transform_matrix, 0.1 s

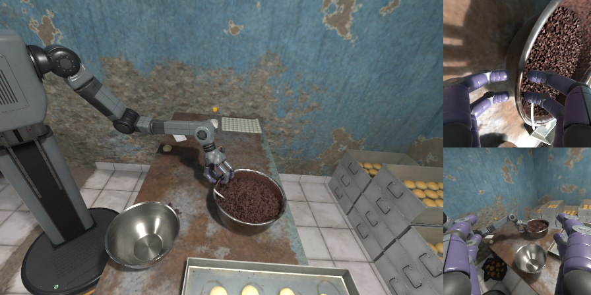R 616 -75 585, -1 100 -7, 98 -1 -22, 151, tips 22 -87 176, 22 87 176, -22 87 176, -22 -87 176. L 618 631 107, 49 7 -87, 86 13 50, 30, tips 22 25 156, 22 -23 156, -22 -23 156, -22 23 156. Camera 1092 71 827, -55 61 -57, 70 71 8
right matrix: 0.216 0.976 -0.009 0.616 0.070 -0.007 0.998 -0.075 0.974 -0.216 -0.070 0.585; gripper: 0.151; thumb: 0.022 -0.087 0.176; index: 0.022 0.087 0.176; middle: -0.022 0.087 0.176; ring: -0.022 -0.087 0.176
left matrix: -0.153 0.858 0.491 0.618 0.988 0.134 0.074 0.631 -0.002 0.497 -0.868 0.107; gripper: 0.030; thumb: 0.022 0.025 0.156; index: 0.022 -0.023 0.156; middle: -0.022 -0.023 0.156; ring: -0.022 0.023 0.156

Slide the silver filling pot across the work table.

right matrix: 0.216 0.976 -0.009 0.617 0.070 -0.007 0.998 -0.075 0.974 -0.216 -0.070 0.585
left gripper: 0.022; thumb: 0.022 0.022 0.156; index: 0.022 -0.018 0.156; middle: -0.022 -0.018 0.156; ring: -0.022 0.018 0.156
